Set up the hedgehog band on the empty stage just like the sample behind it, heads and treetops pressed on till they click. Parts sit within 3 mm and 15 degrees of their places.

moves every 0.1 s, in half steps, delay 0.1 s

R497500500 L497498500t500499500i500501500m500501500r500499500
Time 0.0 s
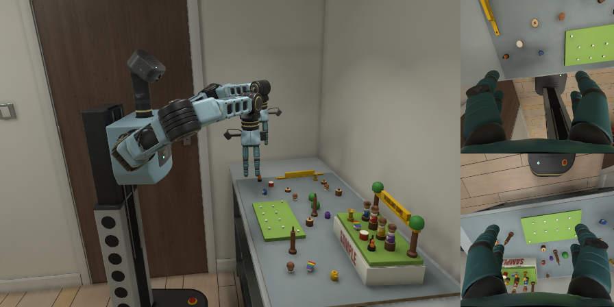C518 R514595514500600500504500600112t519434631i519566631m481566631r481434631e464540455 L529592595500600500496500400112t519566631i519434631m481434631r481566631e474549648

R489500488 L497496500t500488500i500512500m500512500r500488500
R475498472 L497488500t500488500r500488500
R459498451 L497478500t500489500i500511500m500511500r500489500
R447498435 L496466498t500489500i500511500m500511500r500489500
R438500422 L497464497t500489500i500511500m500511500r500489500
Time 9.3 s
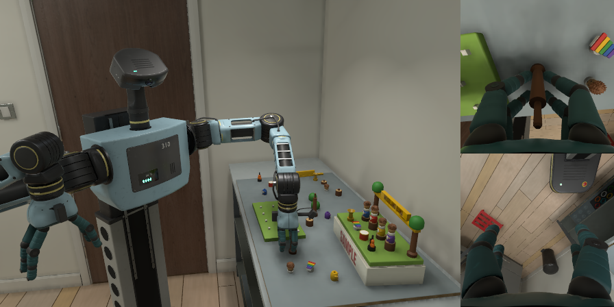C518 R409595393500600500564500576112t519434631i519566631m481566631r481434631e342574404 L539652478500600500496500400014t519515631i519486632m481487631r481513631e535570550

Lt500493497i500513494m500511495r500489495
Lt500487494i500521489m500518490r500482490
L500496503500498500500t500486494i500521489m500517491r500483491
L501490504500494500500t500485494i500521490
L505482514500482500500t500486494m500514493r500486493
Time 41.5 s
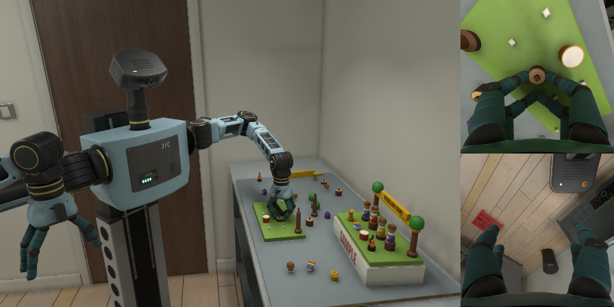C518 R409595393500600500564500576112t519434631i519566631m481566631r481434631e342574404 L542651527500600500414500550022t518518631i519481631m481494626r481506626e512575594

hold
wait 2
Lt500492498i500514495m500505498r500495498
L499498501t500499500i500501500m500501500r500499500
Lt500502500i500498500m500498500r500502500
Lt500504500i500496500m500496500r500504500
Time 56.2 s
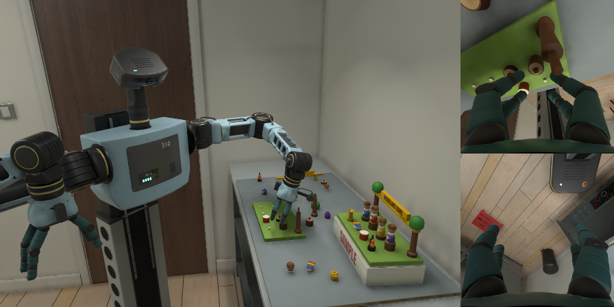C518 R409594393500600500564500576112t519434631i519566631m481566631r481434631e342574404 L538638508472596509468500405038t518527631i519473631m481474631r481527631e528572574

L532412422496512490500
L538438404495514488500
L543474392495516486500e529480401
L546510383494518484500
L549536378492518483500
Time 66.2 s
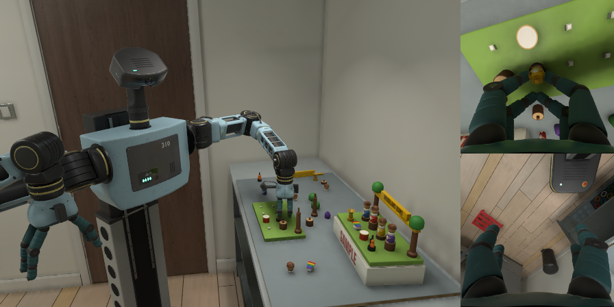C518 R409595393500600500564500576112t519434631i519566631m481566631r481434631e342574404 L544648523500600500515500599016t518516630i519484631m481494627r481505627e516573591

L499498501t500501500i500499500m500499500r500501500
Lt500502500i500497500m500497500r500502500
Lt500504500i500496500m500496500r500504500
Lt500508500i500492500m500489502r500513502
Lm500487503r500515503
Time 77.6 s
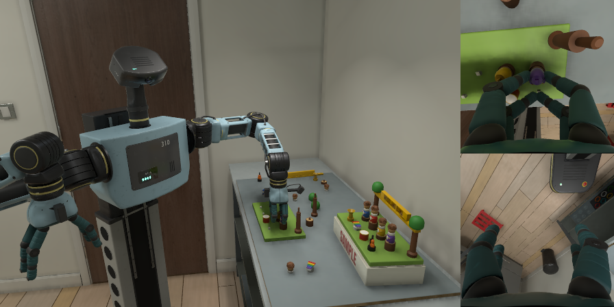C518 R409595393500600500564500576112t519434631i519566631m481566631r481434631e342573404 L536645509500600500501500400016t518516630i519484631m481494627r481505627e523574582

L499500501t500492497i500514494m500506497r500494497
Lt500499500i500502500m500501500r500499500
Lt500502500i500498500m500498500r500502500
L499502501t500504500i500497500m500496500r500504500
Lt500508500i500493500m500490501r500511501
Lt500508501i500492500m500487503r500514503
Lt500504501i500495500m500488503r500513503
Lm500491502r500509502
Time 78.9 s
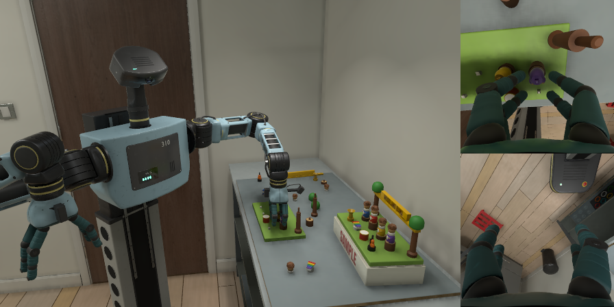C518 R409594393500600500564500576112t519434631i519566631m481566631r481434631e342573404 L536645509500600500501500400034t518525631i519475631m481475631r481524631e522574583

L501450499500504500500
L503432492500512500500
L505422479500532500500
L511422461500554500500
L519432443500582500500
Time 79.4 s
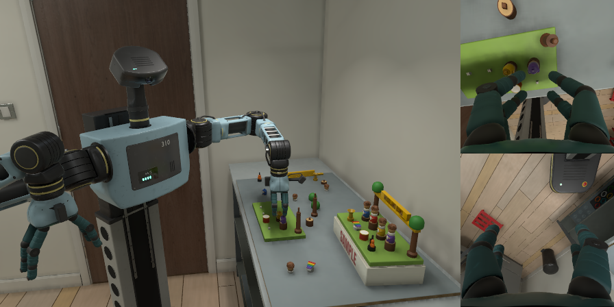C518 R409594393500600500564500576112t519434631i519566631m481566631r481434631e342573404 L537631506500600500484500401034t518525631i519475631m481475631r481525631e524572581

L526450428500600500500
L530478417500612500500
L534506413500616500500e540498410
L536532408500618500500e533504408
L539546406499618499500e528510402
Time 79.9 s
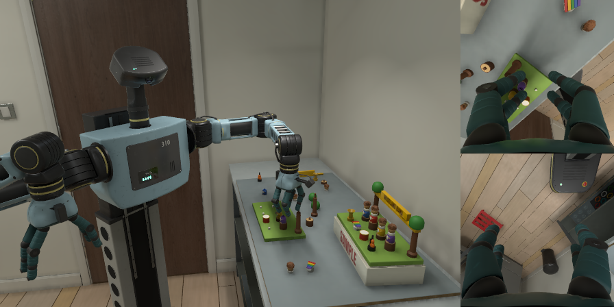C518 R409594393500600500564500576112t519434631i519566631m481566631r481434631e342573404 L544627488499600501418500443034t518525631i519475631m481475631r481525631e532571563

L540554404497618500500e521518401
L541558402497618500500e514522396
L541560402496616498500e507522394
L536564408497606497500
L531566424497586497500
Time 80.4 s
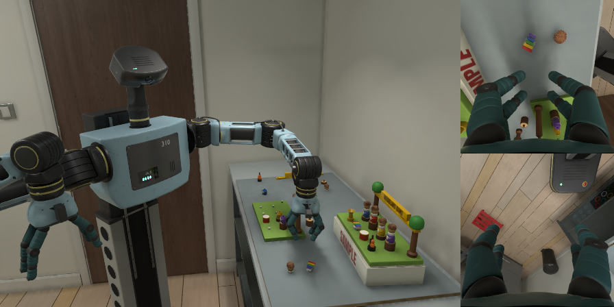C518 R409595393500600500564500576112t519434631i519566631m481566631r481434631e341573404 L553639466499600501404498526034t518525631i519475631m481475631r481525631e535575540

L521570446497560497500
L513570470497534497500
L505566488497516497500
L501550499
L500534503
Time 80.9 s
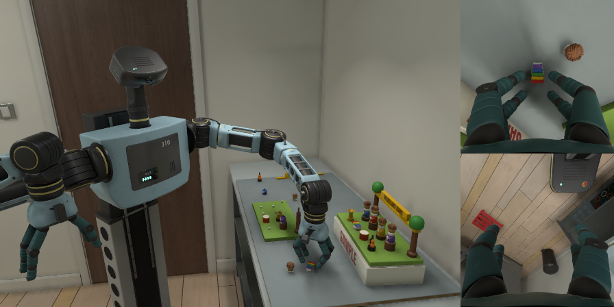C518 R409595393500600500564500576112t519434631i519566631m481566631r481434631e341573404 L556653459499600501415499552034t518525631i519475631m481475631r481525631e533581530

hold
hold
hold
hold
L500500503
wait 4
L500502503
L501502504
hold
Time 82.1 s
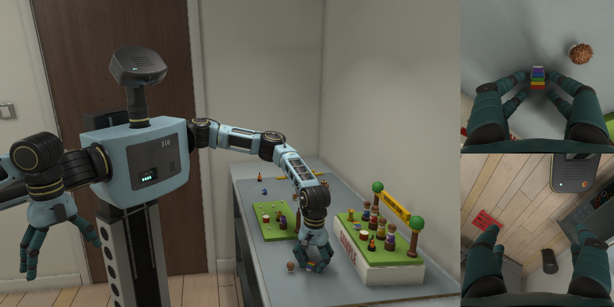C518 R409595393500600500564500576112t519434631i519566631m481566631r481434631e341573404 L556655459500600500415500552034t518525631i519475631m481475631r481525631e533582530

Lt500501500
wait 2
Lt500491500i500509500m500509500r500491500
Lt500488500i500512500m500512500r500489500
Lt500488500i500512500m500512500r500489500
L498502504t500495498i500507498m500510497r500493498
Lt500492495i500515493m500517493r500488494
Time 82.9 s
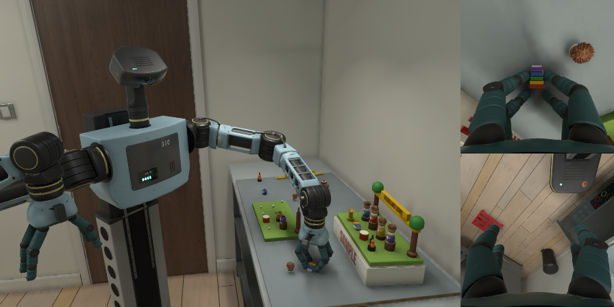C518 R409595393500600500564500576112t519434631i519566631m481566631r481434631e341573404 L556655459500600500415500552018t518516632i519482632m481484631r481514630e533582530

Lt500487493i500524488m500521489r500482490
L498498504t500488495i500523489m500515492r500485493
L498488504t500487495i500523490m500510495
L493476504
L483458508
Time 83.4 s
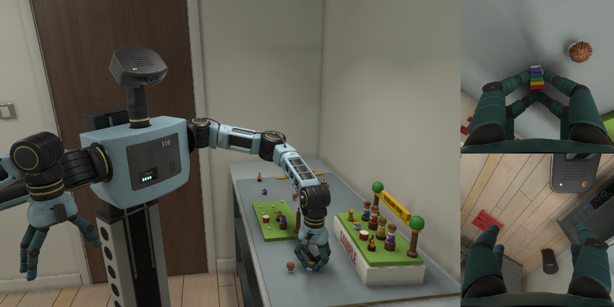C518 R409595393500600500564500576112t519434631i519566631m481566631r481434631e341573404 L556655459500600500415500552016t518515630i519483630m481494627r481506627e533582530

L463446512
L435442521
L411450529
L390464537
L378476540
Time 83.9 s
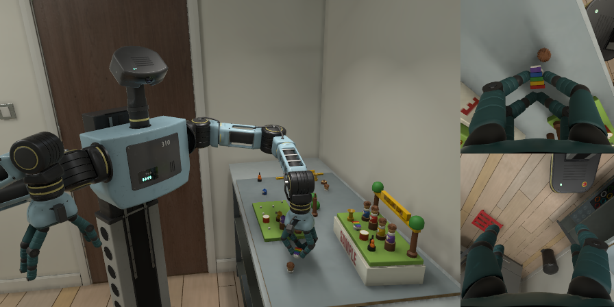C518 R409595393500600500564500576112t519434631i519566631m481566631r481434631e341573404 L544644463501600499415501552016t518515630i519483630m481494627r481506627e535578537

L370486541
L372490543
L378492540
L395494536e500496506
L421496526
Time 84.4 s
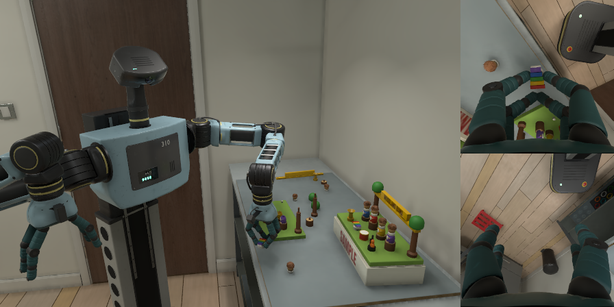C518 R409595393500600500564500576112t519434631i519566631m481566631r481434631e341573404 L515641472501600500415501552016t518515630i519483630m481494627r481506627e535577545

L448498517
L472498511
hold
L496500504
hold
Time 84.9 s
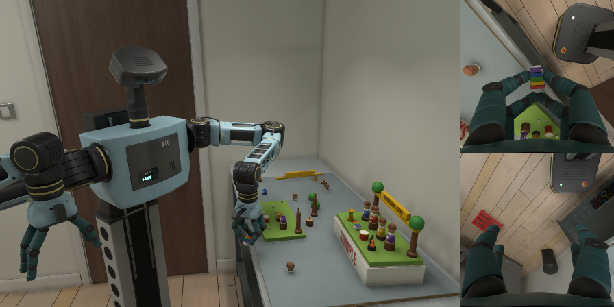C518 R409595393500600500564500576112t519434631i519566631m481566631r481434631e341573404 L509641474500600500415500552016t518515630i519483630m481494627r481506627e535576545

hold
hold
B498506506
B495518517
B490532531
B486544542
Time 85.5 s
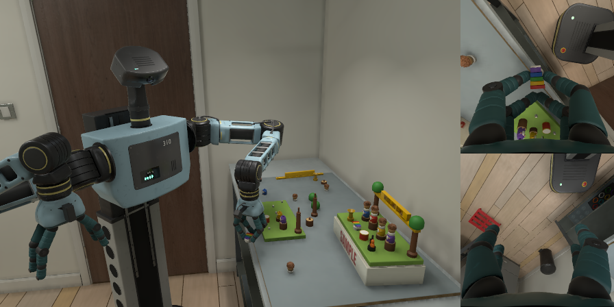C518 R417595398500600501560499580112t519434631i519566631m481566631r481434631e350573408 L513641485500600501412500548016t518515630i519483630m481494627r481506627e536576559

B484551549
B483554552
B483552551
B485545544
B489535534
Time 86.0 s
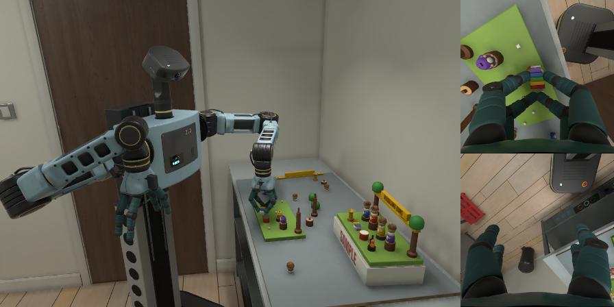C518 R446594428500600500546500589112t519434631i519566631m481566631r481434631e374573422 L525641528500600500405500532016t518515630i519483630m481494627r481506627e535576599

B494521521
B498508508
hold
hold
hold
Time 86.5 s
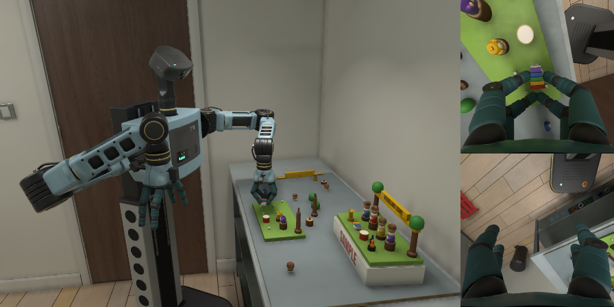C518 R453595435500600500541500591112t519434631i519566631m481566631r481434631e385573429 L527641540500600500404500527016t518515630i519483630m481494627r481506627e533576616

hold
hold
hold
hold
hold
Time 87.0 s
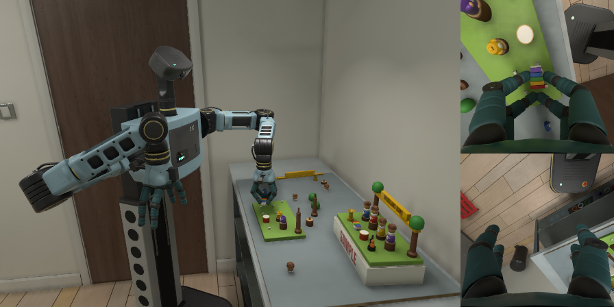C518 R453595436500600500541500591112t519434631i519566631m481566631r481434631e385573429 L527641541500600500404500527016t518515630i519483630m481494627r481506627e533576617

hold
hold
L497496503500496500500
L497496503500490500500
L494502503500476500500t500488496i500523489
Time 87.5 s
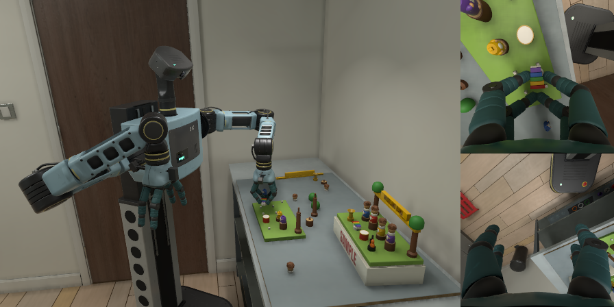C518 R453595436500600500541500591112t519434631i519566631m481566631r481434631e385573429 L527640541500600500403500525016t518515630i519483630m481494627r481506627e533576616

L491514502500462500500
L490530501500452500500
L490540501500450500500
L492538500499462499500
L493528501499478499500
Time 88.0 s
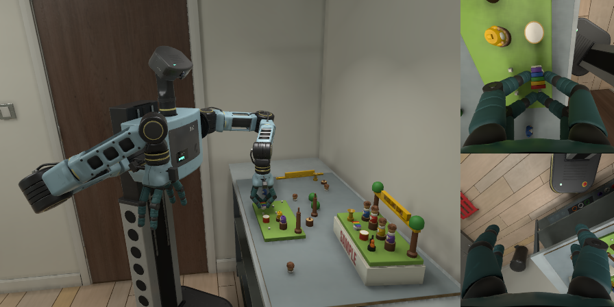C518 R453595436500600500541500591112t519434631i519566631m481566631r481434631e385573429 L525646541500600500400500494016t518516630i519484630m481494627r481506627e533579616

hold
L497506503
hold
hold
hold
hold
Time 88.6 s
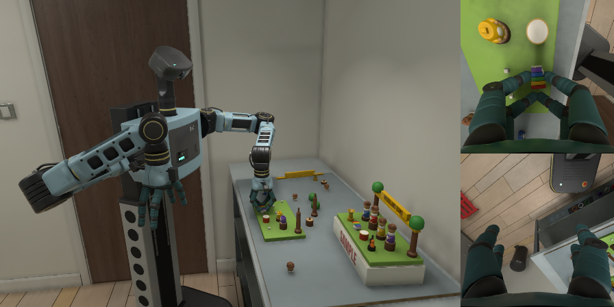C518 R453595436500600500541500591112t519434631i519566631m481566631r481434631e385573429 L525648541500600500400500490016t518516630i519484630m481494627r481506627e533580616

hold
L501500501500502500500
L501500501500508500500
L503502500500514500500
L503502500500516500500
L501504499500514500500
L500508500
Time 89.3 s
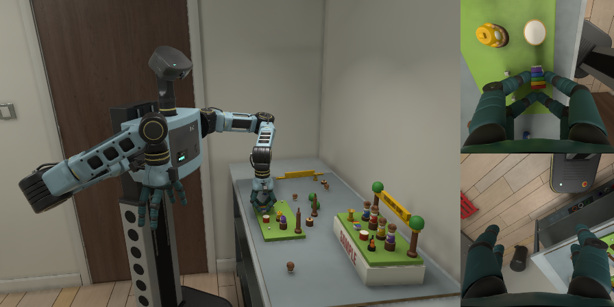C518 R453595436500600500541500591112t519434631i519566631m481566631r481434631e385573429 L525649541500600500400500498016t518516630i519484630m481494627r481506627e533580615

L499510501
L500510503
L500510503
L500510503
L499510501
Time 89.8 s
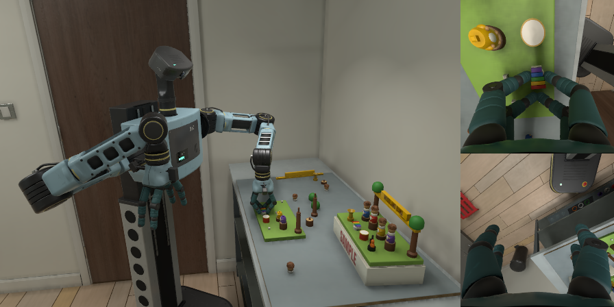C518 R453595436500600500541500591112t519434631i519566631m481566631r481434631e385573429 L525651540500600500400500500016t518516630i519484630m481494627r481506627e533581615

hold
L499500501
hold
hold
hold
hold
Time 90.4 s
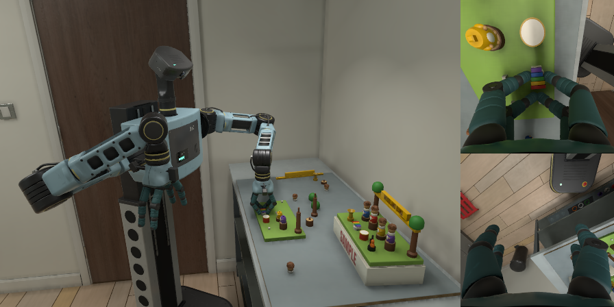C518 R453595436500600500541500591112t519434631i519566631m481566631r481434631e385573429 L525652540500600500400500500016t518516630i519484630m481494627r481506627e533582615

hold
Lt500490497i500517493m500508497r500492497
L500498503t500497499i500506498m500503499r500497499
Lt500501500i500499500m500499500r500501500
Lt500503500i500497500m500497500r500503500
Lt500505500i500495500m500495500r500505500
Lt500508500i500492500m500488502r500512502
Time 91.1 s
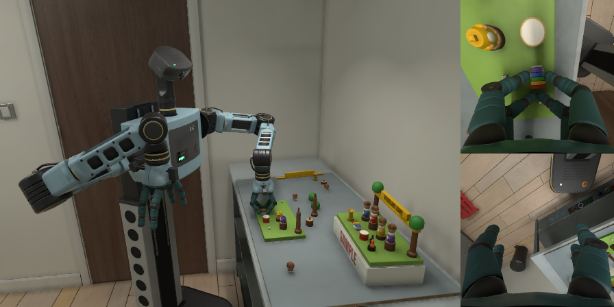C518 R453595436500600500541500591112t519434631i519566631m481566631r481434631e385573429 L525651540500600500400500500022t518519631i519481630m481492627r481508627e533582615

Lt500505500i500494500m500487503r500514503
Lm500488503r500512503
hold
L499498501m500495501r500504501
L499496501i500500501
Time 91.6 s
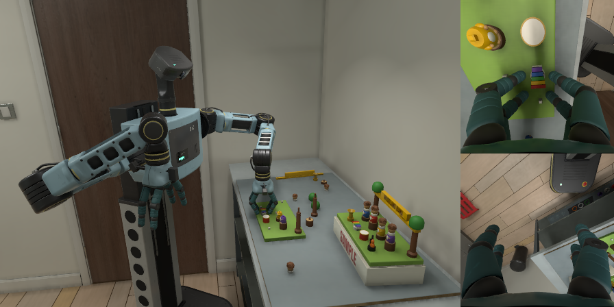C518 R453595436500600500541500591112t519434631i519566631m481566631r481434631e385573429 L525651540500600500400500500034t518525631i519475630m481477631r481523631e533582615

L499486501
L500476503r500501500
L506460513
L514450530
L529450560500498500500
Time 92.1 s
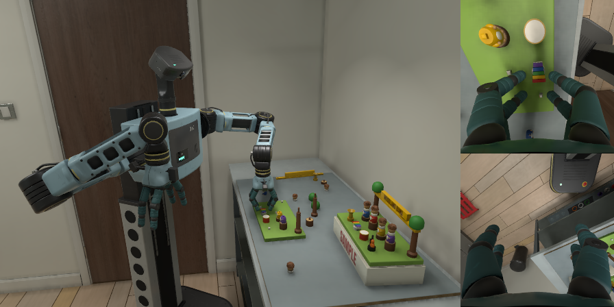C518 R453595436500600500541500591112t519434631i519566631m481566631r481434631e385573429 L526647541500600500400500500034t518525631i519475631m481475631r481524631e533580616

L542458591500496500500
L549474620500494500500
L551484640500494500500
L544492651501494501500
L534494658501494501500
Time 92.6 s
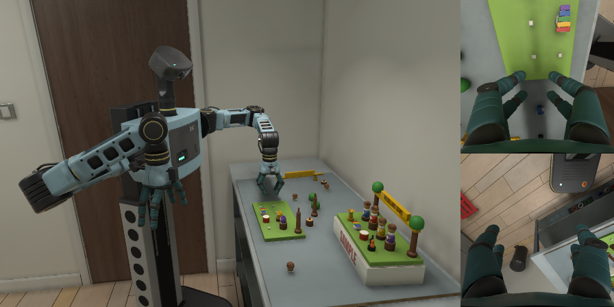C518 R453595436500600500541500591112t519434631i519566631m481566631r481434631e385573429 L537639567500600499400500497034t518525631i519475631m481475631r481525631e519574641

L523494660503494500500
L511494662503494500500
L498494663503492500500
L486496664503492500500e362482562
L473496661503492500500e353484549
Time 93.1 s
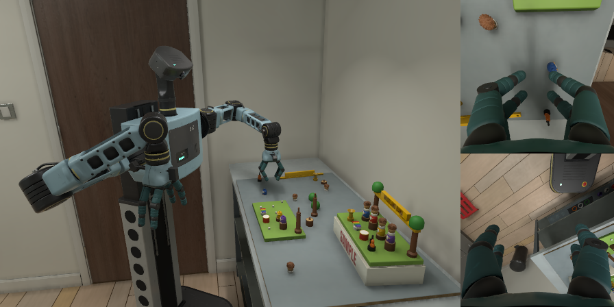C518 R453594436500600500541500591112t519434631i519566631m481566631r481434631e385573429 L539638601500600499400500492034t518525631i519475631m481475631r481525631e492570660

L461500657503494500500e358488531
L453510645503494500500e367486517
L449524629501494501500e386486505
L455544602e419486500
L466560573503496500500e450490499
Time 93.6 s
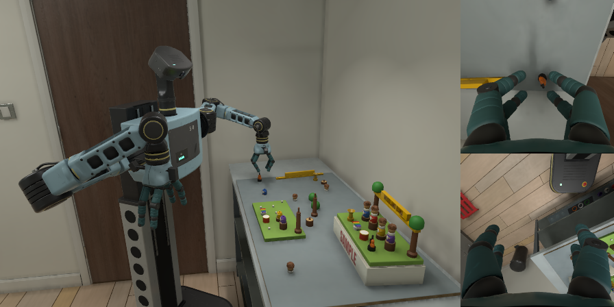C518 R453594436500600500541500591112t519434631i519566631m481566631r481434631e385573429 L531641631500600499401500487034t518525631i519475631m481475631r481525631e465567664

L479568540e489494499
L489570518e507502502
L497556506500500500500
L499538501
L499520501
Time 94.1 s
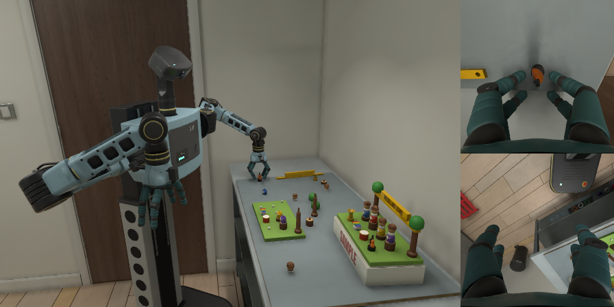C518 R453594436500600500541500591112t519434631i519566631m481566631r481434631e385573429 L528655636500600500401500486034t518525631i519475631m481475631r481525631e465567664

hold
hold
hold
hold
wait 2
L499502499t500489500i500512500m500512500r500489500
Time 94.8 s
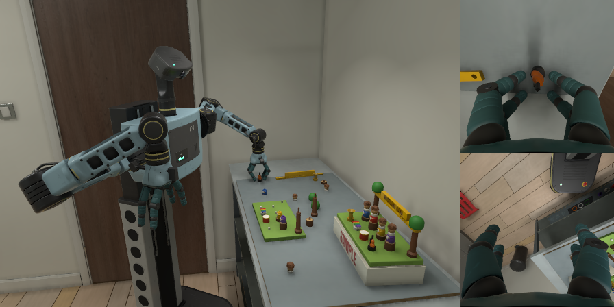C518 R453594436500600500541500591112t519434631i519566631m481566631r481434631e385573429 L528655636500600500401500487034t518525631i519475631m481475631r481525631e465567664

L499502496
Li500510499m500508500r500492500
Lt500497499i500512497m500506498r500494498
Lt500492497i500520493m500514494r500486495
Lt500487494i500527489m500521490r500480491
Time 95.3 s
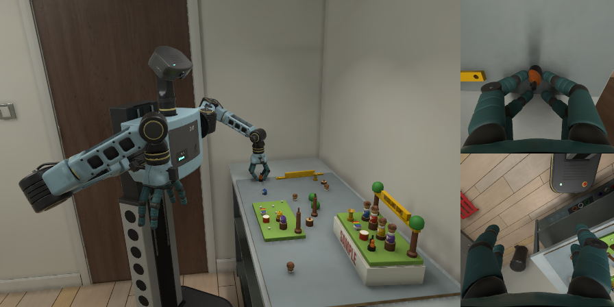C518 R453594436500600500541500591112t519434631i519566631m481566631r481434631e385573429 L529655636501600500401501486017t518514630i519481631m481490629r481511629e466567664

Lt500486494
Li500525490r500487494
hold
L497500500
L497492500
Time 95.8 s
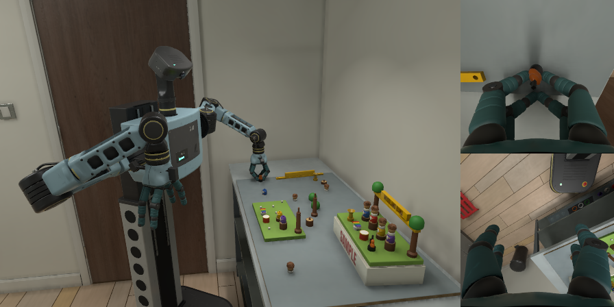C518 R453594436500600500541500591112t519434631i519566631m481566631r481434631e385573429 L529655636501600500401501486015t518513630i519482631m481495627r481506628e466567664

L500482494501496501500
L510466478500486500500t500489496i500521491m500509496r500491495
L525456456500472500500t500494498i500514495m500503499r500497499
L541458423500450500500t500495499i500512496m500501500r500499500
L554464392500432500500t500494498i500513495m500502499r500498499
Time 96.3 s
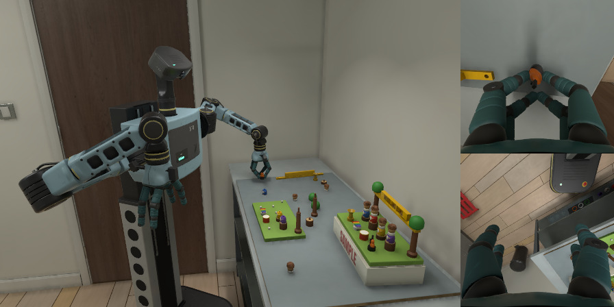C518 R453594436500600500541500591112t519434631i519566631m481566631r481434631e385573429 L532649629500600500404500471016t518514630i519483632m481494628r481507628e470568664

L558470367500420500500t500491497i500515495m500505498r500495498
L557474351500416500500t500489496i500517493m500507496r500493496
L548476341499414499500t500488495i500519492m500509495r500491495
L540478335499414499500t500487494i500522491m500511494r500489494
L527478330499414499500t500486493i500524489m500512493r500487493
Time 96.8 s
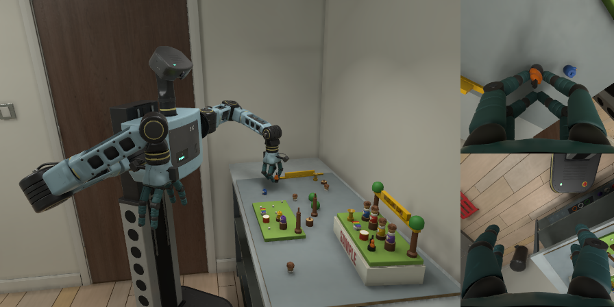C518 R453594436500600500541500591112t519434631i519566631m481566631r481434631e385573429 L544643597500600501438500421015t518513630i519483632m481495627r481506628e499572657

L516478327499414499500t500486494e637504404
L506478325499416499500t500493497i500516492m500514493r500486493
L496478326499416499500t500494498
L488482352499430499500t500506503i500496502m500496502r500503502
L488488409497456497500t500500501i500504499m500505499r500494498
